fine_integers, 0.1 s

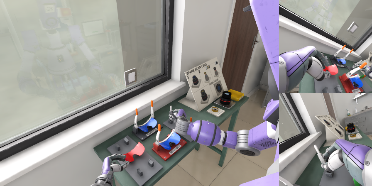R 562 -366 78, 80 -21 -55, -18 -98 11, 0, tips 15 38 124, 25 52 125, 7 53 125, -10 40 61. L 536 82 116, -17 -89 -42, -98 19 0, 16, tips 15 -31 124, 23 -62 125, 6 -62 125, -10 -40 66. Base. Camera 137 398 759, 57 -64 -51, -77 -64 -6
56240,-36577,7816,26140,-1587,13743,0,1510,3802,12368,2477,5230,12534,665,5328,12538,-977,4045,6116,53622,8245,11616,13478,-16368,8576,1582,1467,-3126,12417,2318,-6227,12498,606,-6190,12481,-984,-3977,6629,0,0,0

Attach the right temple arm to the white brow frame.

54153,-35897,10210,26123,-1645,13712,0,1731,5753,11556,2135,4095,12072,548,4294,11984,-977,4043,5952,53598,8232,11612,13494,-16376,8559,1604,1469,-3138,12420,2317,-6229,12496,605,-6154,12479,-982,-3977,6594,0,5,-2
